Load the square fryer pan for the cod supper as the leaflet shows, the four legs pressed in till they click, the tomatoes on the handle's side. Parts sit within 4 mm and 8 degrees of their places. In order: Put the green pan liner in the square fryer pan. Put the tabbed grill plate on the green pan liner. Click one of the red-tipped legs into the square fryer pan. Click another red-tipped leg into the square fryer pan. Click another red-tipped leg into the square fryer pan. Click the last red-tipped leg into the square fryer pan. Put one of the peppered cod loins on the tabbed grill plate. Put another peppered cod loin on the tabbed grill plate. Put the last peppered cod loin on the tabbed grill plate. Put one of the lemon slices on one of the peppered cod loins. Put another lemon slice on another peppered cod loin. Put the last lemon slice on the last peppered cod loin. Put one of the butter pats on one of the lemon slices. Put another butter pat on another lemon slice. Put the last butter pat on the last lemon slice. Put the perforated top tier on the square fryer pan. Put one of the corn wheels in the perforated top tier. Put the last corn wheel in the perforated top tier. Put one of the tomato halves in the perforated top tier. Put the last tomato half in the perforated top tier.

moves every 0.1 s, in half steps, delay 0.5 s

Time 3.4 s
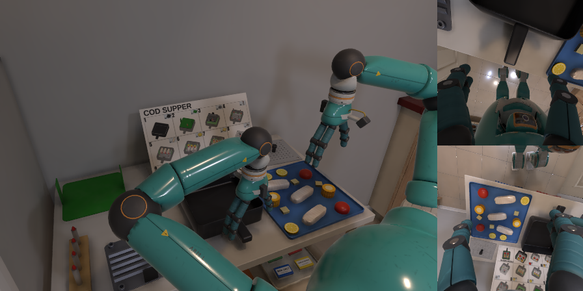C532 R573612424501600500423501437126t500425646i512574647m488574647e644576435 L521647396500600501577499563126t500575645i512426647m488426647e462601350

hold
R500494500e506486487 L500494500e499504504
R500480498e513458463 L500480500e499506510
R501462494502500502500e518432444 L500462498502500502500e501496510
R503450496e515422435 L502450498e505482507
R502446498e510426445 L502446498e507474505
R502450498e504440468 L500450500500500500500e508472501
R500456500e502450486 L500456500e507470495
R500460502502500500500e501454494 L500462500e509470495
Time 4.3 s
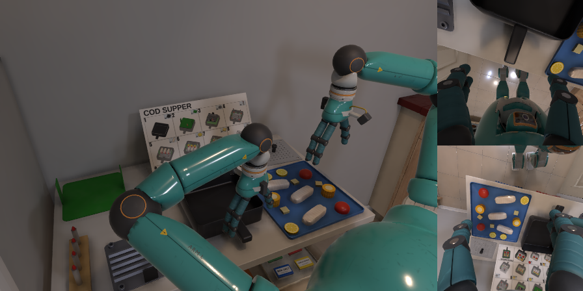C532 R573608424500600500423501437126t500425646i512574647m488574647e645572431 L521643396500600501577499563126t500575645i512426647m488426647e462601351

R500464502e501454496 L500464500e509472493
R498474502498500500500e500456498 L500476502e509476491
R495492505496500497500e495470503 L498494502498500498500e505494495
R495504505 L498506502e502508500
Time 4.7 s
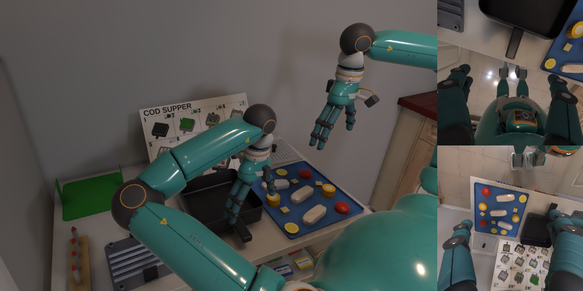C532 R574597423500600501423500437126t500425646i512574647m488574647e647556420 L521631396499600502577499563126t500575645i512426647m488426647e464596352

hold
hold
R502496498
hold
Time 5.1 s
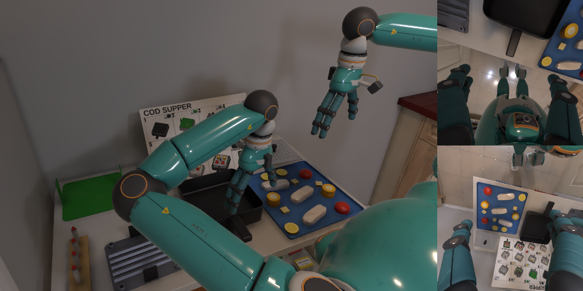C532 R573589423500600501423500437126t500425646i512574647m488574647e647546419 L521624396499600502577499563126t500575645i512426647m488426647e466590351

B506500493
B518499477
B532498460
B541497450
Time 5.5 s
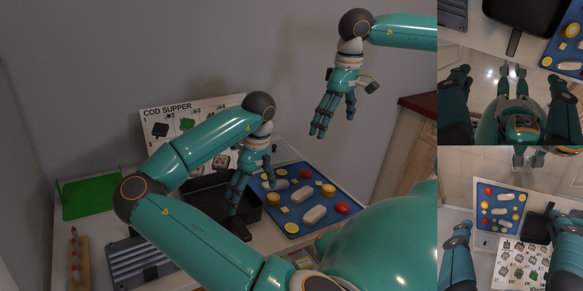C532 R573591424501600500423501437126t500425646i512574647m488574647e647545419 L521625396500600501577499563126t500575645i512426647m488426647e466591350

B542497450
B534498458
B520499475
hold
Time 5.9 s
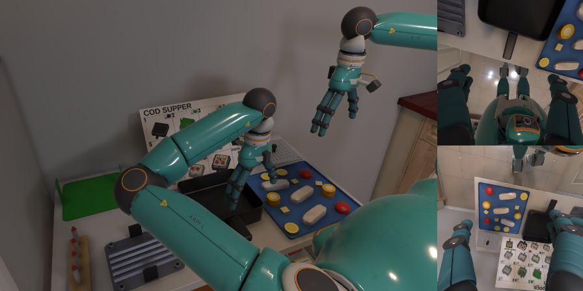C532 R575590427500600501420501440126t500425646i512574647m488574647e647545420 L521625402500600502580499560126t500575645i512426647m488426647e464591357

hold
hold
hold
hold
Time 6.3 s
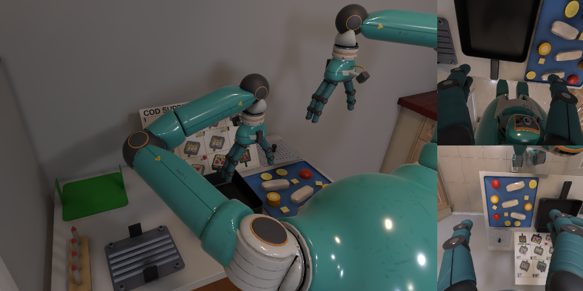C532 R578591445501600499412500452126t500425646i512574647m488574647e650545425 L522626427501600500588499548126t500575645i512426647m488426647e460591389

hold
hold
hold
hold
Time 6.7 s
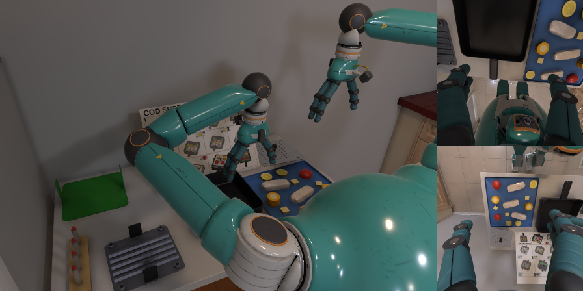C532 R579590443501600500412501452126t500425646i512574647m488574647e650545425 L522625426500600501588499548126t500575645i512426647m488426647e459591391

hold
Rt500507500i500493500m500493500 L486502502500500502500t500492500i500508500m500508500e493488489
Rt500512500i500488500m500488500 L469502504501500504500t500488500i500512500m500512500e486472474
Rt500511500i500489500m500489500 L445504504503500508500t500489500i500511500m500511500e478462458
